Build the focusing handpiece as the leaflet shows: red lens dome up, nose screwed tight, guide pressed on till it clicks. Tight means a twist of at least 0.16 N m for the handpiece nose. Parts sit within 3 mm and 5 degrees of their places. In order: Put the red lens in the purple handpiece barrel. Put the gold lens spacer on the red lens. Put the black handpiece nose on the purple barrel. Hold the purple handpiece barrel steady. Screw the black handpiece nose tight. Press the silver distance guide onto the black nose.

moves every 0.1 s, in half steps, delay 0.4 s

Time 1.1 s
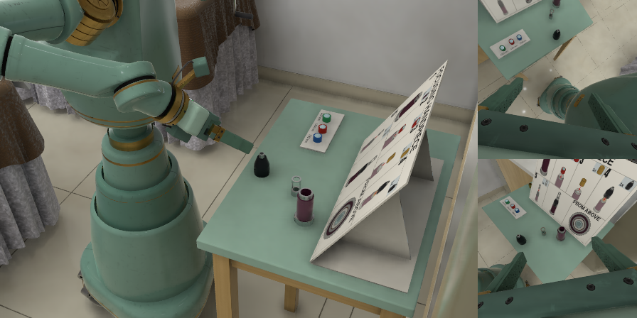C540 R496670468570567526550480416110e389608454 L493655580504588453405489471110e518634667

hold
B501497496
B502489486
B503478473
B504468461
R497502493 B505459451
B506454444
B506451441
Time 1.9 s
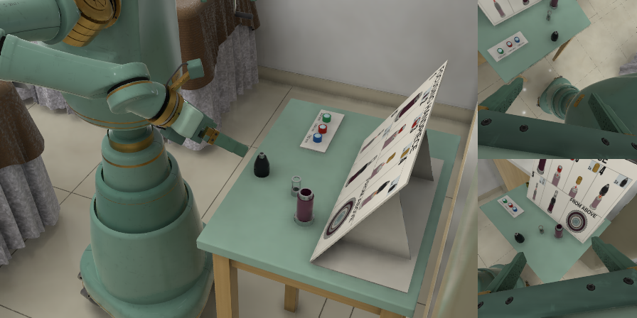C540 R491669461571567522547479414110e383608450 L493655573502588452404488475110e521634658

B506451440
B506454444
R499498503 B505458450
B504467460
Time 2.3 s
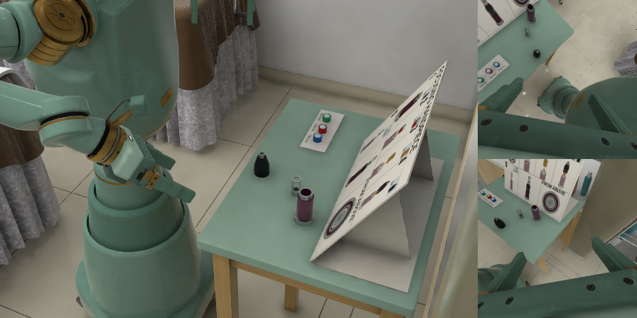C540 R468669430574567511532480407110e360608439 L488656540494588453401488491110e530634621

B504477471
B502488485
hold
hold
